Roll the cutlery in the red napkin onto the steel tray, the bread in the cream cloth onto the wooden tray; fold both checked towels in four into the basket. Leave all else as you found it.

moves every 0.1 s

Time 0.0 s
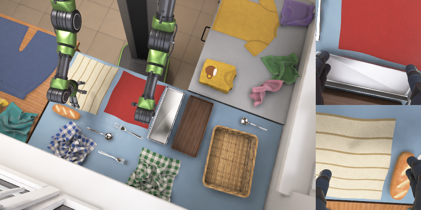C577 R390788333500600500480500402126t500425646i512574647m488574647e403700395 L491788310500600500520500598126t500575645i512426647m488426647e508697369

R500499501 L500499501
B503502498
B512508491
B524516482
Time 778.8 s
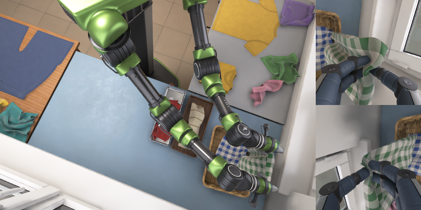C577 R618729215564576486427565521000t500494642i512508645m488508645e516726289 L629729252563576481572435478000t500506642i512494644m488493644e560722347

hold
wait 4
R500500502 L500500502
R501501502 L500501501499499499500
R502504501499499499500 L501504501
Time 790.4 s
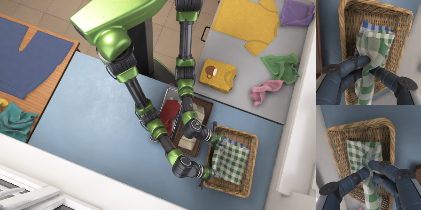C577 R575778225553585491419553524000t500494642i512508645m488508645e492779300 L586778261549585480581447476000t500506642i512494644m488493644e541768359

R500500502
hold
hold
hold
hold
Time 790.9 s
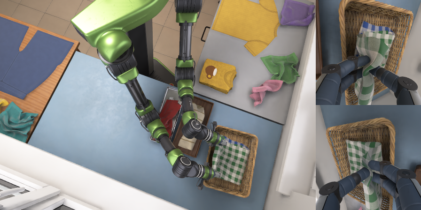C577 R575778225553585491419553524000t500494642i512508645m488508645e492781300 L586778261549585480581447476000t500506642i512494644m488493644e541770358

R502500501 L502500500
R503500500 L504500500499501500500
R505500500 L506501500
R506500499 L507501500
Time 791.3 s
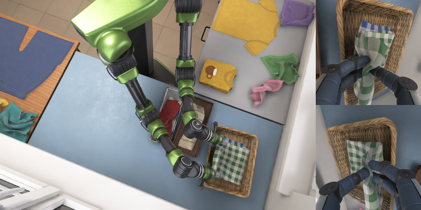C577 R576778224553585491419553524000t500494642i512508645m488508645e493780299 L587778261549585479581447475000t500506642i512494644m488493644e542770358

R507501499 L507501499
R507501499500500499500 L507501499
R506501499 L507501499499501500500
R506501500 L507501499
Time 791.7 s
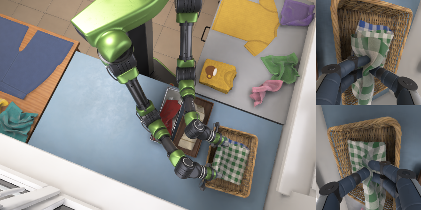C577 R578779223553584491419554524000t500494642i512508645m488508645e493780299 L589779260549585479581447475000t500506642i512494644m488493644e543770358

R506501500 L507501499
R507501500 L507501499
R507500500 L508501499499500499500
R507500499 L508501499
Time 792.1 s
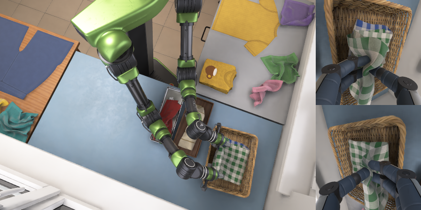C577 R580780223553584491419554524000t500494642i512508645m488508645e494779298 L592779259549584478581446475000t500506642i512494644m488493644e544769358

R507501499499501499500 L508501500499501499500
R507501499 L507502500
R507501500 L507502500
R506501500 L506502499
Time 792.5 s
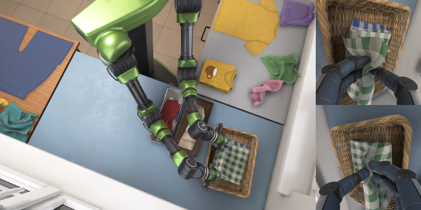C577 R582780222554584491420554525000t500494642i512508645m488508645e495778298 L594780259550584477580446475000t500506642i512494644m488493644e545770358

R506501500 L507502499
R506502499 L507502499499501500500
R506503500 L507503500
R506503500 L506503500
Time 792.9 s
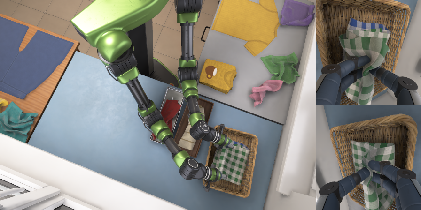C577 R584781222554584490420554525000t500494642i512508645m488508645e496778298 L596781258549584477580446475000t500506642i512494644m488493644e546769358

R506504500 L506503500
R506503500500501500500 L506503499
R506503500 L506503499
R505503500 L506504500
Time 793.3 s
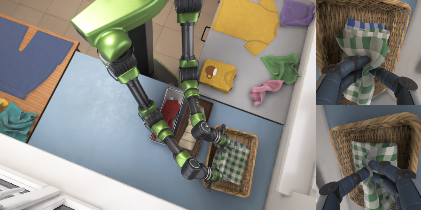C577 R586782221554584490420554525000t500494642i512508645m488508645e497777298 L598782257549584476580446475000t500506642i512494644m488493644e547769358

R505504500 L506504500
R505504500 L506504500
R506504500 L506504500
R506504500499501500500 L506504500500501500500
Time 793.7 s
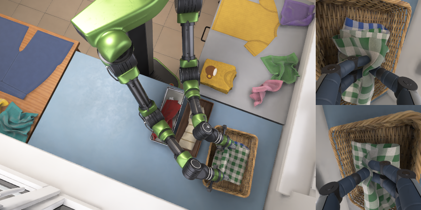C577 R588784221554584490420554525000t500494642i512508645m488508645e498777298 L600784257549584476580446475000t500506642i512494644m488493644e548769358

R505504500 L506504500
R505504500 L506505500
R505504500 L506505500
R505503499 L505504500
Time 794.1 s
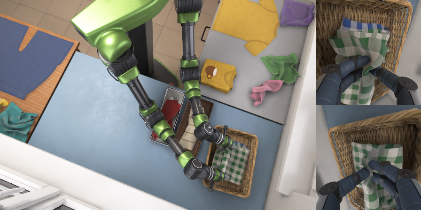C577 R590786220554584489420554526000t500494642i512508645m488508645e498777298 L602786256549584476580446474000t500506642i512494644m488493644e549769358

R505504499 L505504500
R505504500 L505504500
R505504500 L506504500
R506503500499501500500 L506504500
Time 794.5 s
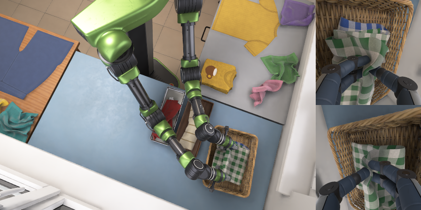C577 R591787220554584489420554526000t500494642i512508645m488508645e499776298 L603787256549584476580446474000t500506642i512494644m488493644e549769358

R506504500 L506504500
R506504500 L506504499500501500500
R505504500 L506504499
R505504500 L506504500
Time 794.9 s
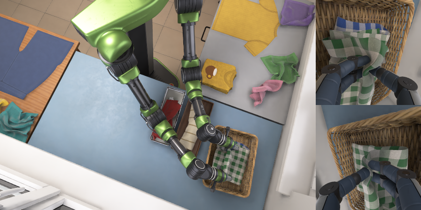C577 R593789219553584488420555526000t500494642i512508645m488508645e500776298 L605789255549584476580446473000t500506642i512494644m488493644e550768358

R505504500500501500500 L506504500
R505504500 L506504500
R505504500 L506503500
R505504500 L506503500
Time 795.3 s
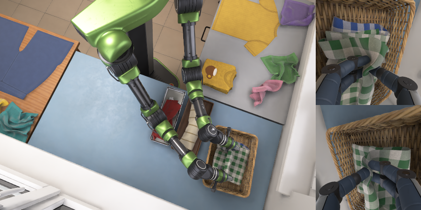C577 R595790219553584488421554527000t500494642i512508645m488508645e501775298 L607791255549584476580446473000t500506642i512494644m488493644e551768358

R505504500499501501500 L506504499500501500500
R505503500 L506504499
R505503500 L506504500
R505503500 L506504500
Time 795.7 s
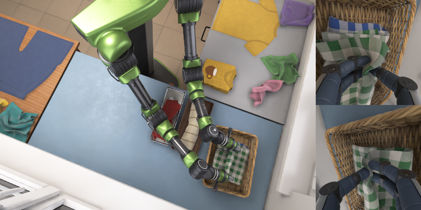C577 R596792218553584487420554527000t500494642i512508645m488508645e502774298 L609792254549584476579446472000t500506642i512494644m488493644e552767357

R505503500500501500500 L506504500500501501500
R506503500 L506503500
R506503500 L506503500
R506504500500501501500 L506504500
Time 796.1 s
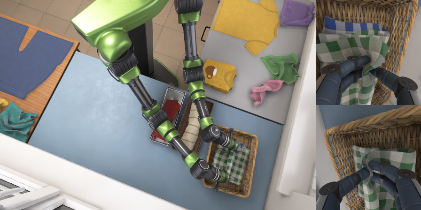C577 R598793218552584487421554528000t500494642i512508645m488508645e503774297 L611794254548584475580447472000t500506642i512494644m488493644e553767357

R505504500 L506504500
R505504500 L506504500
R505504500499501500500 L506503500499501500500
R505504500 L506504500
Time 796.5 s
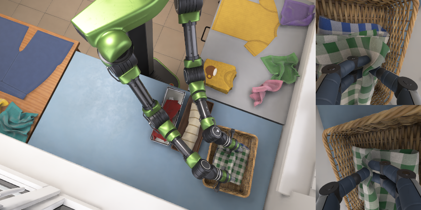C577 R600795217552584486420553528000t500494642i512508645m488508645e504773297 L613795253548584475580447471000t500506642i512494644m488493644e554766357

R505503500 L506504500
R505503500500501501500 L506504500500501500500
R505503500 L506503499
R505503500 L506503499500501501500
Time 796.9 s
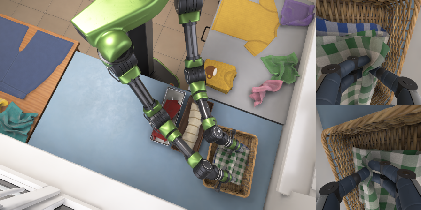C577 R602797217551585485420553529000t500494642i512508645m488508645e505772297 L615797252547584474579447471000t500506642i512494644m488493644e555766357

R505503500 L506504500
R505504500500501500500 L506504500
R506504500 L506503500
R506503500499501501500 L506503500
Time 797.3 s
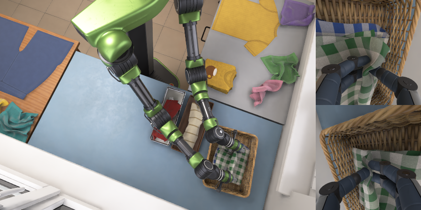C577 R603798216551585485420553530000t500494642i512508645m488508645e506771296 L616798252546585474580447470000t500506642i512494644m488493644e556765356

R506503500 L506503500500501501500
R506503501 L506504500
R506503500500501501500 L506503500
R505503500 L506504500501500501500
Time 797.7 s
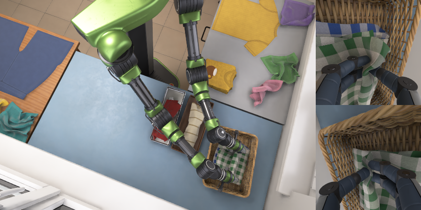C577 R605800216550585485420552530000t500494642i512508645m488508645e507769296 L618800251546585474580448470000t500506642i512494644m488493644e558764356

R505503500500501501500 L507503500
R505503500 L507503500
R506503500 L507503500500501501500
R506503500500501501500 L506503500
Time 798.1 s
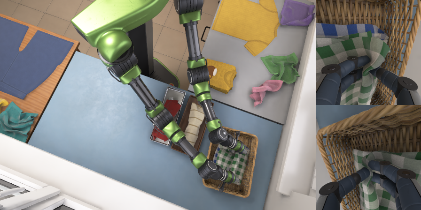C577 R607801215549586484420551531000t500494642i512508645m488508645e509768295 L621801251545586475580449469000t500506642i512494644m488493644e559762354

R505503500 L506503500500501501500
R505503500 L505503499
R504503500499501501500 L505502499
R504501500 L504502500
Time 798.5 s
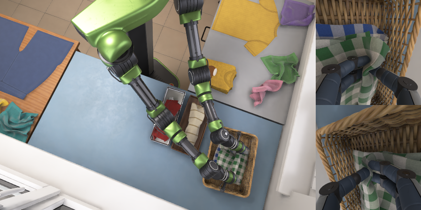C577 R608802215548586484420551531000t500494642i512508645m488508645e510766295 L622802250544586475580450468000t500506642i512494644m488493644e560760354

hold
hold
hold
R500499502
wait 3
R500500502 L501499502500500501500
